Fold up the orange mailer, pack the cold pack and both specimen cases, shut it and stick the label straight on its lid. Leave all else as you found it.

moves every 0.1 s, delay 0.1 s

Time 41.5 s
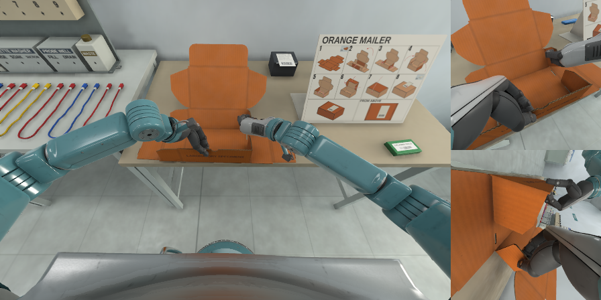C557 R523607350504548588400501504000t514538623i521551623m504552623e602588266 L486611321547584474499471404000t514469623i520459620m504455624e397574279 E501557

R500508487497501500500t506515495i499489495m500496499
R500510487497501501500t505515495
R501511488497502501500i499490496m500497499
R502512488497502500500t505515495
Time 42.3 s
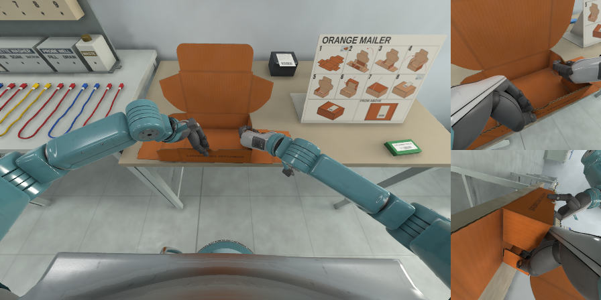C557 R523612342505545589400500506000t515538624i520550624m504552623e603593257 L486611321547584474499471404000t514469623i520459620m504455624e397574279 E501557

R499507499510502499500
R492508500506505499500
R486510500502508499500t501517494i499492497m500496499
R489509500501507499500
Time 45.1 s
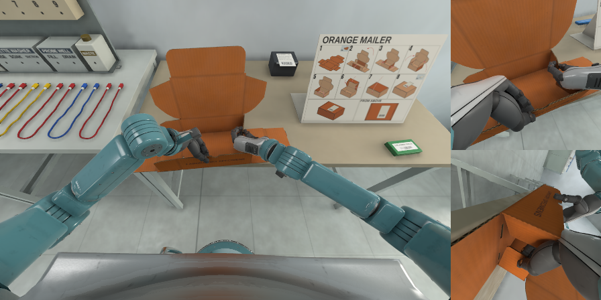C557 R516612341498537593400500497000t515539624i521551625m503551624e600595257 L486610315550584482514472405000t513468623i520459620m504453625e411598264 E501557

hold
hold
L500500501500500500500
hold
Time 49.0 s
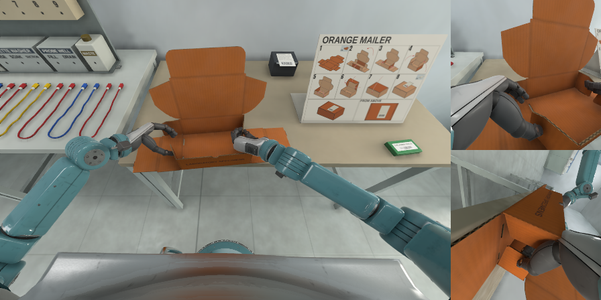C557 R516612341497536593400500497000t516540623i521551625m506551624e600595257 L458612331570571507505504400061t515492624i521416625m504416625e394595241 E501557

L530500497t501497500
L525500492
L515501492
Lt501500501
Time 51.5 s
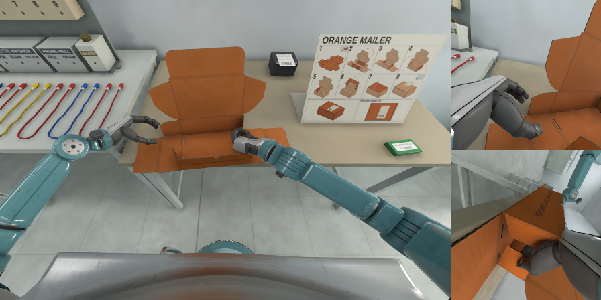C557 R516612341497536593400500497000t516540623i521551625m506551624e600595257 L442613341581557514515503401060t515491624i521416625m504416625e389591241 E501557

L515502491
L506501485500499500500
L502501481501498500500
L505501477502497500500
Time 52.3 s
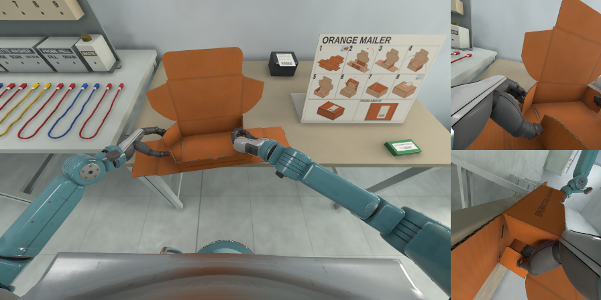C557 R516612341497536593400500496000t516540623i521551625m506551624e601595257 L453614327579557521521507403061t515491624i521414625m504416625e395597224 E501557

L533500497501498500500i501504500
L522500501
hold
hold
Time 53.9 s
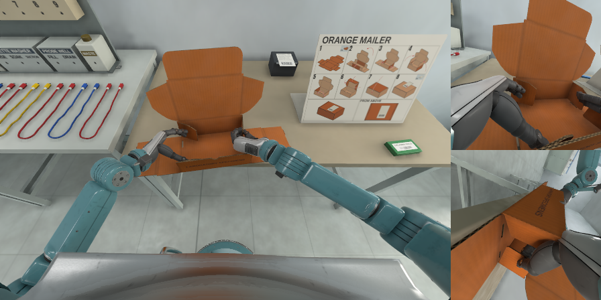C557 R516612341497535593400500496000t516540623i521551625m506551624e600595257 L469614327578559522521508403096t515516621i520390622m504396626e408605229 E501557

L512500505498501501500t499505498i501500500
L511501504498501501500t498502499i501506503
L510501504499501501500t503500500i501510504
L508501504499501501500t502497501i500509504
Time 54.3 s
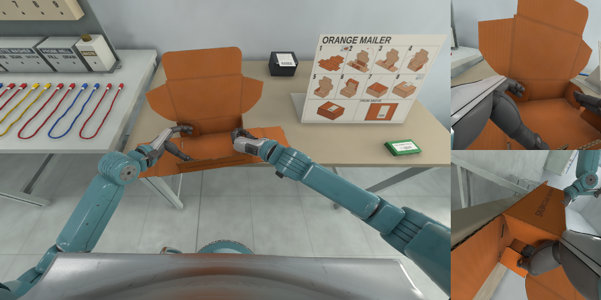C557 R516612341496535593400500496000t516540623i521551625m506551624e600595257 L473614329577561519519506402096t513519620i521392623m504395626e411606232 E501557

L504500503t504495502i500503502
L502500502t504494502i500499500m500499499
Lt504493502i500498499m500498499
Lt502494502
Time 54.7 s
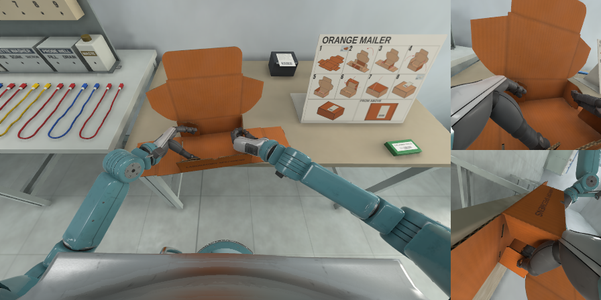C557 R516612341497535593400500496000t516539623i521551625m506551624e600595257 L475614330577561518519506402096t518512622i521397625m504396625e413607234 E501557

Lt500494502
Lt499495501
Lt498496501
Lt498499500m501497500
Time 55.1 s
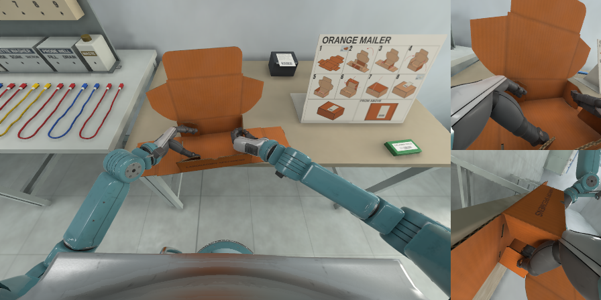C557 R516612341497535594400500496000t516539623i521551625m506551624e600595257 L475614330577561518519505402092t519504624i521399626m504396625e412607234 E501557

hold
Lt499503498
hold
L500501502
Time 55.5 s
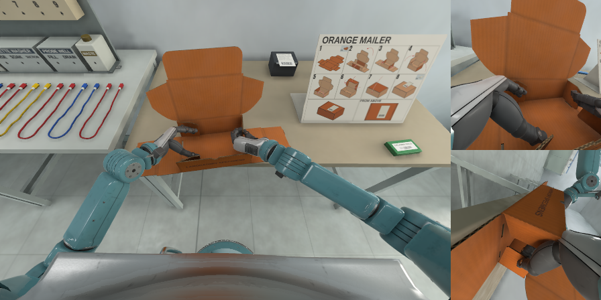C557 R516612341497535594400500496000t516539623i521551625m506551624e600595257 L475614330577561518519505402093t517505623i521399626m504395626e412607234 E501557

Lt500501500m500498499
L500501502
hold
hold
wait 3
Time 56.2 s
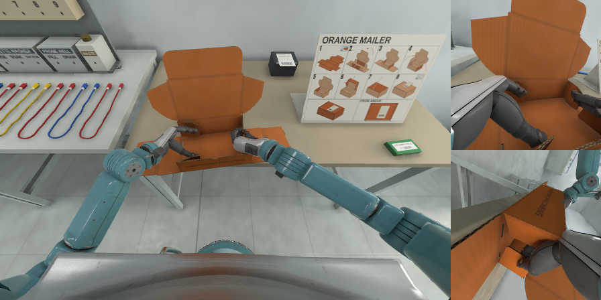C557 R516612341497535594400500497000t516539623i521551625m506551624e600595257 L475614330577561518518506402093t517505623i521399626m504395625e412607234 E501557

hold
hold
hold
Lm499497500
hold
Lm499496499
hold
hold
hold
hold
hold
hold
Lm499497499
hold
hold
hold
Lt500501500
hold
hold
hold
hold
hold
hold
hold
hold
Lm500497500
hold
hold
hold
hold
hold
hold
hold
hold
hold
Lm499498499
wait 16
Lm500498499
hold
hold
hold
Lm500497500
hold
hold
L500501501
hold
hold
hold
hold
hold
hold
Lm499498499
hold
hold
hold
Lm500498500
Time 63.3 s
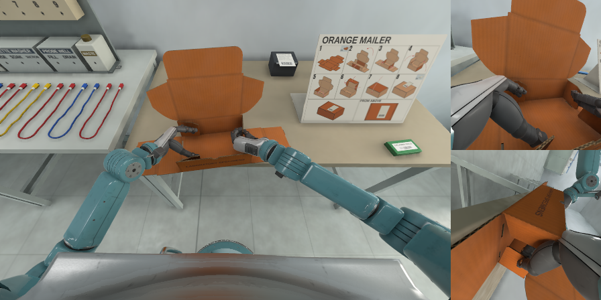C557 R516612341497535594400500497000t516539623i521551625m506551624e600595257 L475614330577561518519506402094t517505623i521398625m504395625e412607234 E501557

hold
Lm500499500
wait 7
Lt499501500
hold
hold
hold
Lm499499500
hold
hold
hold
hold
hold
Lt500501499m500499499
hold
hold
hold
hold
Lm500499500
hold
hold
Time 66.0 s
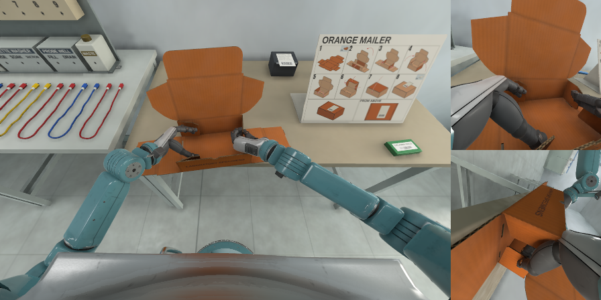C557 R516612341497535594400500497000t516539623i521551625m506551624e600595257 L475614330577561518519506402095t517505623i521397625m504394626e412607234 E501557

Lm500498500
hold
Lt501500500
hold
hold
hold
Lt500501500m501499500
hold
hold
hold
Lm500499500
hold
hold
hold
hold
hold
hold
hold
Lt499500500
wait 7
Lt500501500
Lm500500499
hold
hold
hold
hold
Lm500498500
hold
hold
hold
Lm500499500
hold
hold
hold
hold
hold
hold
Lt501501500
hold
hold
hold
hold
hold
Lm500498501
hold
Lt499497502i500501500m500501500
L501501497t498492502i500506500m500508499
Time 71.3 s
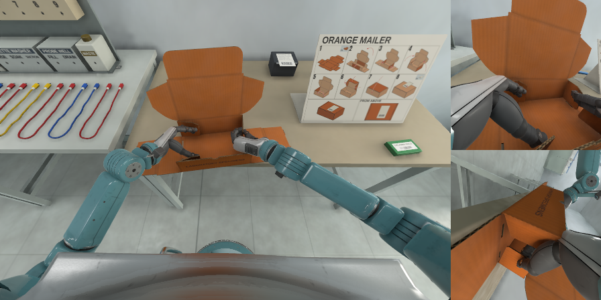C557 R516612341497535594400500497000t516539623i521551625m506551624e600595257 L475614330577561518519506402094t517505624i521398625m504394626e412607234 E501557

L501501493t498493501i500510500m500511499
L501501492t499497499m500511499
L499500494t500500499i500502499m500505500
L486501498t500498500i500502500
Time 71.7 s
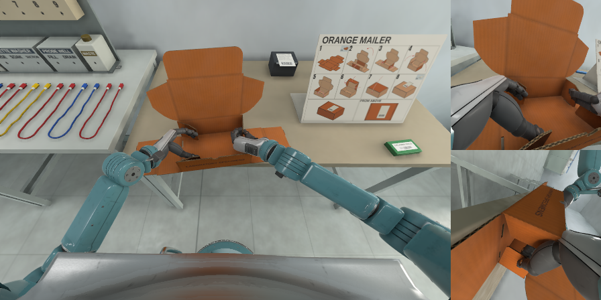C557 R516612341497535593400500497000t516539623i521551625m506551624e600595257 L475614327577561518519506402076t515498624i521408625m504407625e412607231 E501557

L470501501500498500500t501480500i500513500m500507500
L464501501t501473498i499518500m500510499
L466500500t501483499i500511500m500508500
L467500499t499509500i500497500
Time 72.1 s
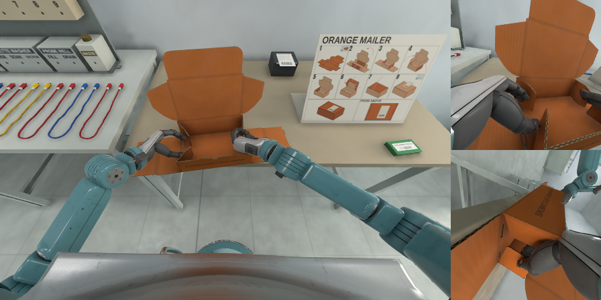C557 R516612341497535593400500497000t516539623i521551625m506551624e600595257 L462614327577561520520506402041t516475624i521423626m504415625e402601228 E501557

L466500497t499520501i501488500m500496501
L469498497t499520500i500487500m500492500
L482498499
hold
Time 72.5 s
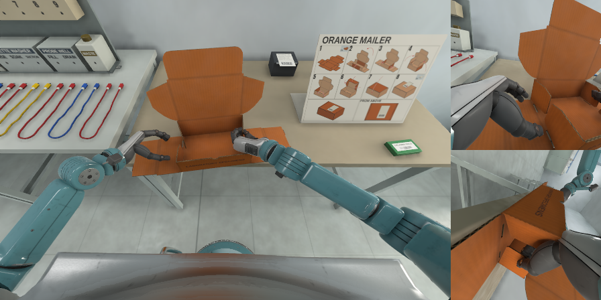C557 R516612341497535593400500497000t516539623i521551625m506551624e600595257 L450613325577561520520506402072t515496624i521410626m504409625e392594225 E501557

L500500501
hold
R500500501500500500500 L500501501
hold
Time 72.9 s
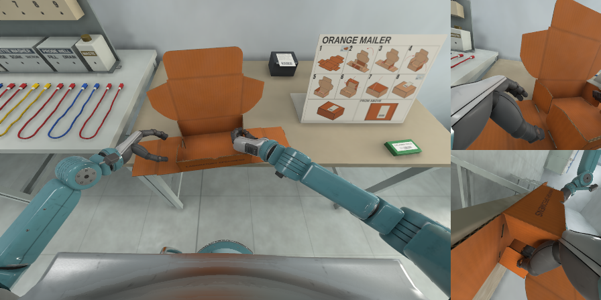C557 R516612340497538593400501496000t516539623i521551625m506551624e601594258 L450613325577561520520506402075t515498624i521409626m504408625e392594224 E501557

hold
hold
hold
R502510501504501501500 L505502500
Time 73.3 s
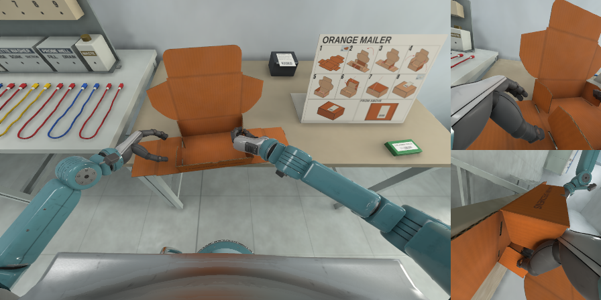C557 R516611341497536593400500496000t516539623i521551625m506551625e601594257 L450613325577561519520506402075t515498624i521409626m504408625e392594224 E501557

R503515502507502501500 L507501500
R503516501 L491496498
L471493495
L463498482500499498500
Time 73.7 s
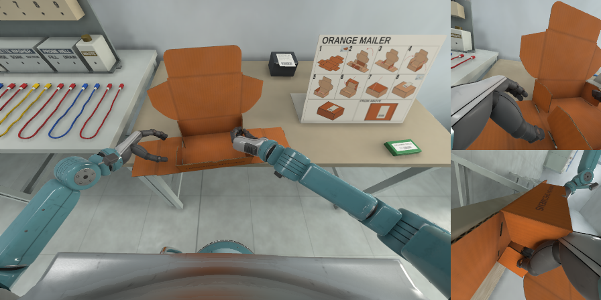C557 R515611341498535594400500498000t515539623i521550624m506551625e600596257 L445612324577561520520506402075t515498624i521409626m504408625e388590223 E501557

R504515502 L464505469501499495500e476463463
L465509464502499494500e484465459
L464510465502498494500e503483456
L463511465502497494500
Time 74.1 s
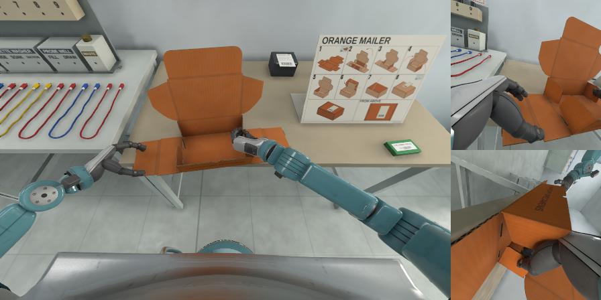C557 R516612341498536593400500498000t515539623i521551624m506551625e600595257 L430614310581555523523506403075t515498624i521409626m504408625e383578206 E501557

L465511466502498494500
L474520477502499496500
L485530491
L498533500
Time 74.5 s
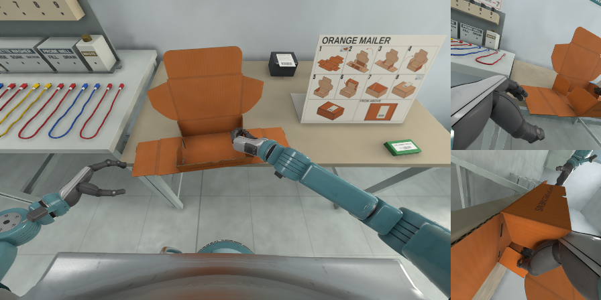C557 R516612341498536593400500498000t516539623i521551624m506551625e600595257 L418622300583549526526508404075t515498624i521409626m504408625e395585196 E501557

L511529503
L524521504
L531511505
L528494505e495496499
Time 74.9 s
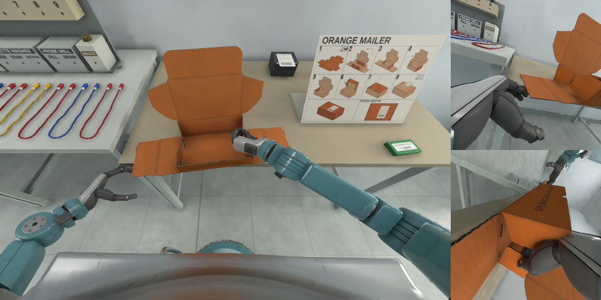C557 R516612341498536593400500498000t516539623i521551624m506551625e600595257 L426631301583549526526508404075t515498624i521409626m504408625e400591197 E501557

L519480504
L512472505503503502500
L509470508508506503500
L505474508510508503500i501499499
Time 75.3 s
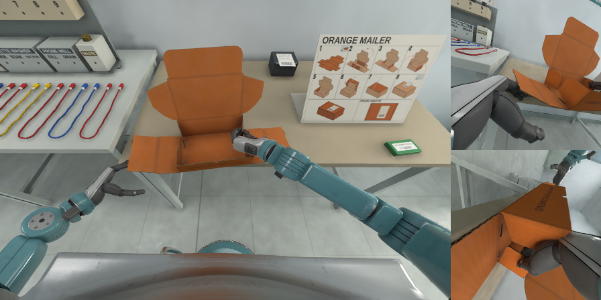C557 R516612341498536593400500498000t516539623i521551625m506551625e600595257 L433621303583550525522513403075t515498624i521409626m504408625e395587197 E501557

L502481507511509504500
L501485507510509504500
L501485508511509504500
L502482511512510505500i500499500
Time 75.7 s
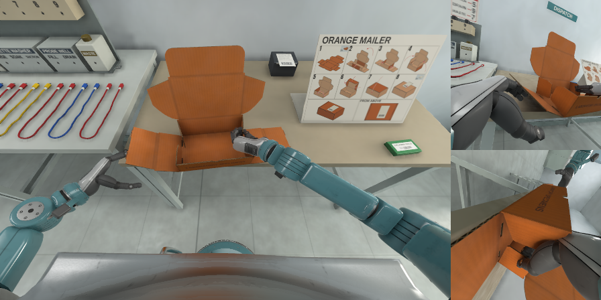C557 R516611341498536593400500498000t516539623i521551625m506551624e600595257 L433613305583551522508530405075t515498624i521409625m504408625e396590201 E501557

L502480515513510505500
L503479517514510505500
L505481517514510504500i501498501
L509485517514509504500
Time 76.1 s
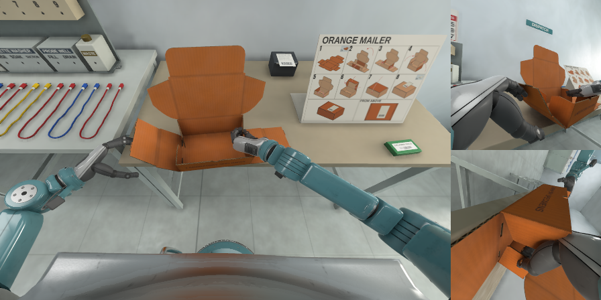C557 R516611341498536593400500498000t516539623i521551625m506551624e600595257 L434604311582553521491548413075t515498624i521409625m504408625e395594211 E501557

L512488517515509504500
L514490517515510504500
L514491517515510504500
L515493516514509503500
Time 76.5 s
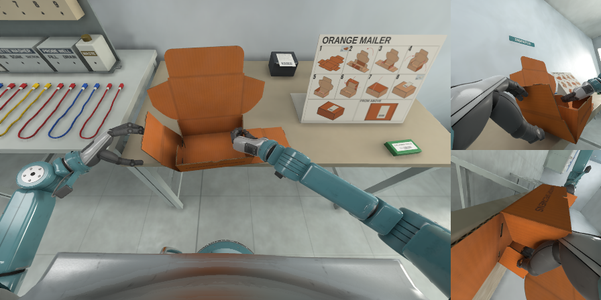C557 R516612341498536593400500498000t516539623i521551625m506551624e600595257 L440599318582553521476566428075t515498624i522408626m504408625e398598223 E501557

L517495515514509503500
L518496515514509504500i500499499
L519497515515509504500
L520500514514509505500i499499499
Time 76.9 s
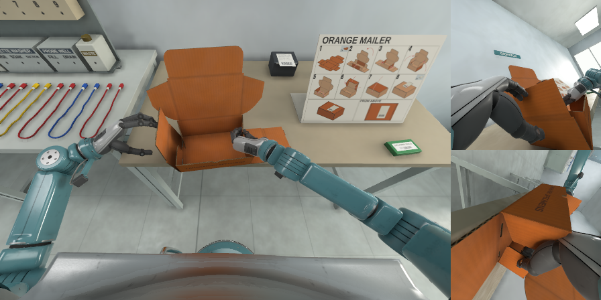C557 R516612341498536593400500498000t516539623i521551625m506551624e600595257 L447597324583552521464578449075t515498624i522408625m504408625e402601235 E501557

L522502513514509506500
L524505512514508508500
L526508510513508509500e506500519
L527511504511507511500
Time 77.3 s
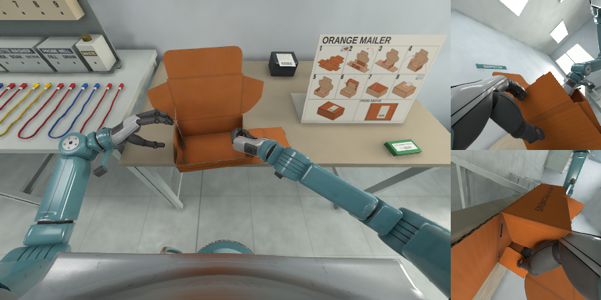C557 R516612341498536593400500498000t516539623i521551624m506551624e600596257 L457599329579556522450582471076t515498624i521407625m504408625e406602245 E501557

L526512498509505513500i500501501
L518508497507503513500i501501501
L509504499505501511500i501502501
L504502500504501510500
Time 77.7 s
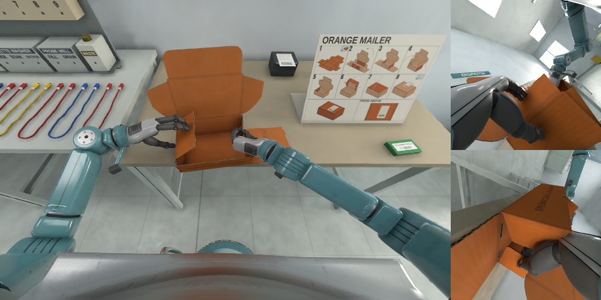C557 R516612341498536593400500498000t516539623i521551624m506551624e600595257 L464602328570567525435574483076t515498624i520407625m504408625e405601246 E501557

L503502500504501510500
L503503501504501513500i501502500
L503504500504500516500
L501503501503500511500i501503500
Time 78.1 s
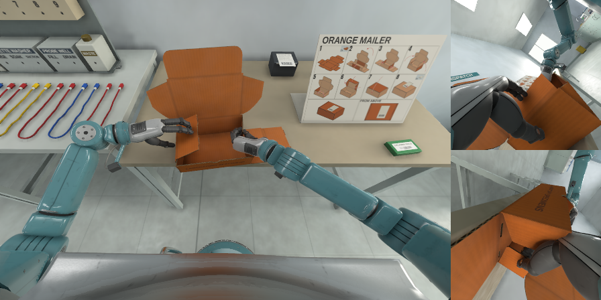C557 R516612341498536593400500498000t516539623i521551624m506551624e600595257 L465604328556577529422562488076t515498624i521407625m504408625e401599248 E501557

hold
hold
hold
L501504501501499506500t500494500i500506500m500505500
L502506502503499512500
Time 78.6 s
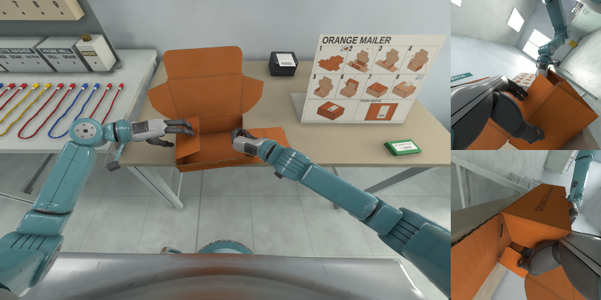C557 R516612341498536593400500498000t516539623i521551624m506551624e600596257 L465604328553579531420558489076t515498624i521407625m504408625e400598248 E501557

L503507502503499514500t500494500i500506500m500505500
L503508502503498514500t500495500i500507500m500505500
L502508502503498515500t500495500i500507500m500505500
L502508503503499515500t500495500i500507500m500505500
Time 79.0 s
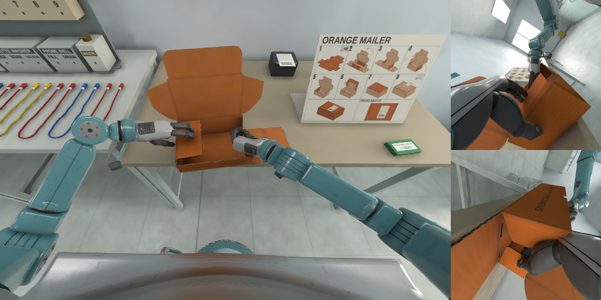C557 R516612341498536593400500498000t515539623i521551624m506551624e600596257 L465607328536586536410542489063t515491624i521410625m504415625e398596250 E501557

L503509503503499514500t500496500i500503500m500500501
L503509503503498514500t500496500m500499500
L502510503504498514500t500496500i500500501m500498500
L501512505505498514500
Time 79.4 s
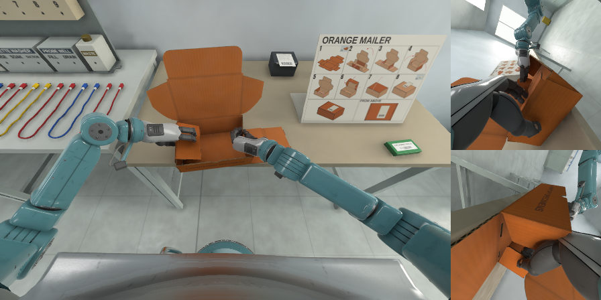C557 R516612341498536593400500498000t516539623i521551624m506551624e600596257 L466609329517590541403523489057t515486624i521412625m504416625e398594254 E501557

L500515507507498513500t500497500
L499519509508498512500t500497500i500502500
L498522510508497513500t500497500i501502500m500500501
L496525511507497513500t500495499i501508501m500504500
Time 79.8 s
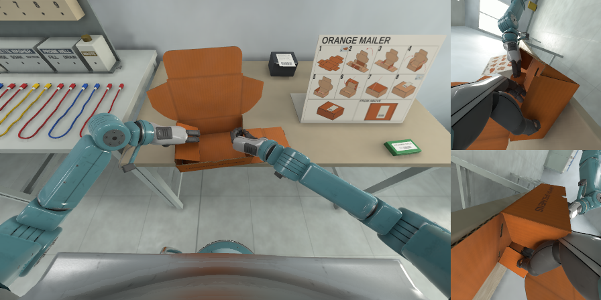C557 R516612341498536593400500498000t516539623i521551624m506551624e599596257 L466612332502585553401510488060t515484624i520405624m503411625e399596254 E501557

L496523509503498510500
hold
L494513504m503510501
L493513503
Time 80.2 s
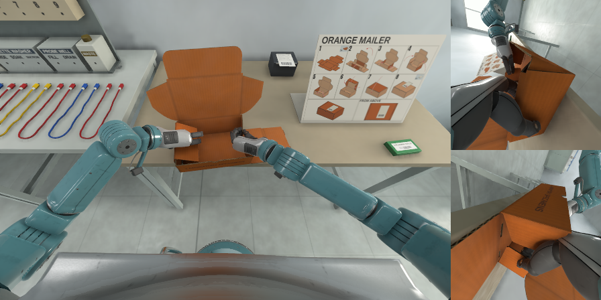C557 R515612341498536593400500498000t516539623i521551624m506551624e599596257 L466614334496581559401504487064t515485624i521407625m501406624e400597253 E501557

L492513503
L491513503
L490513503
L489513503
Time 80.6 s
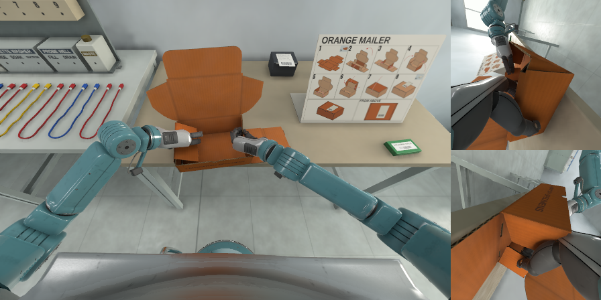C557 R515612341498536593400500498000t516539623i521550624m506551624e599596257 L465614333496581559401504487063t515484624i521405624m501405624e399596253 E501557

L489513503
L488513503t500494500i499511501
L487512503t500494500i499512502
L487512502t501493500i499514502m503514502
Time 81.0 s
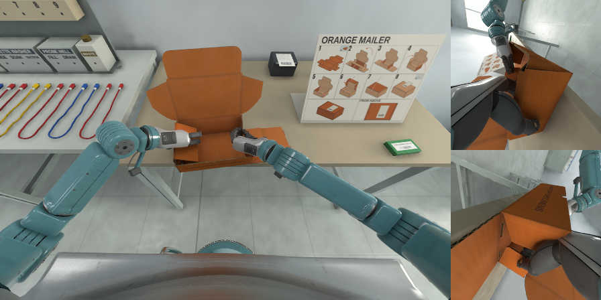C557 R515612341498536593400500498000t515539623i521550624m506551624e599596257 L464614333496581559401504488064t515481624i521402624m501402624e398596252 E501557

L486512502t501493499i500516502m503515501
L486513503t501493499i500518502m504517501
L485513503t501492499i499519502
L484512502t501491498i499519502
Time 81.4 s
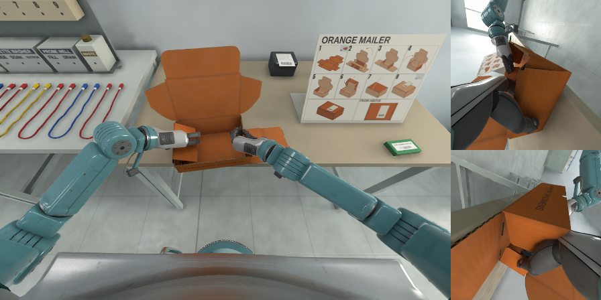C557 R515612341498536593400500498000t515539624i521550624m506551624e599596257 L463614333496581559401504488063t515479624i522400624m501402624e398595252 E501557

L484512502t501490498i499520502m503518501
Li499521502
Lt500489498
Lt501488498i499522502m503519501
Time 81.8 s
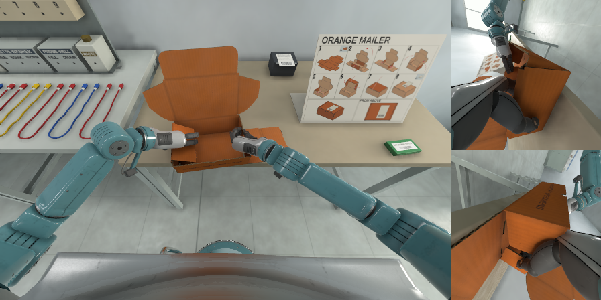C557 R515611341499536593400500499000t515539624i521550624m506551624e598596257 L462614333496581559401504488062t516478624i522400624m501401624e397595251 E501557

Lt501487497i499523502
L488512504t501486497i499524502
L487512504t501485496m503520500
L486512503t501484496i499525501
L485512503
Lt501482495i499526501m503521500
hold
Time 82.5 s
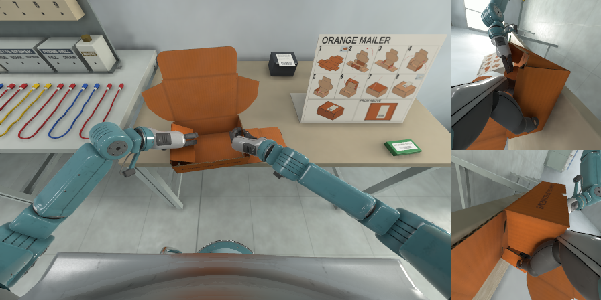C557 R515612341499536593400500499000t515539624i521550624m506551624e598596257 L461615332496581559401504487061t516477623i522401623m501401624e396595251 E501557

Lt501480495i499528501m504522500
hold
Lt502478494i499529501
hold
Lt502476493i498530501m503523500
L488512504
L487512504t502474493i498532501m503524500
L486512503
L485512503t502473491i499533500m503525499
hold
